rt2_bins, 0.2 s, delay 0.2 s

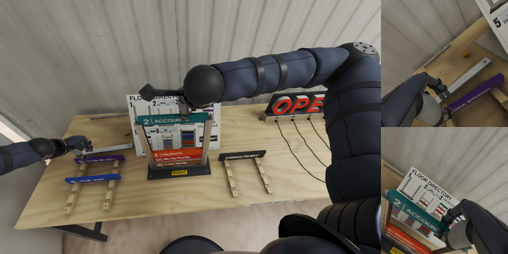R 469 -107 344, 7 5 -100, 99 -16 6, 6, tips 16 37 124, 21 58 126, 7 58 125, -10 34 64, -22 42 51. L 618 307 88, 0 0 -100, -98 20 0, 24, tips 15 -27 125, 23 -66 126, 7 -66 125, -10 -40 67, -22 -39 59. Base. Head -17 49. Camera 125 -23 699, 63 -19 -76, -29 -96 0

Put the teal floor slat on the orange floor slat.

0 128 127 115 125 128 128 255 128 128 128 128 128 128 128 128 128 128 128 128 128 128 128 128 128 128 128 128 128 191 128 128 128 128 128 128 128 128 128 128 128 128 128 128 128 128 128 128 128 128
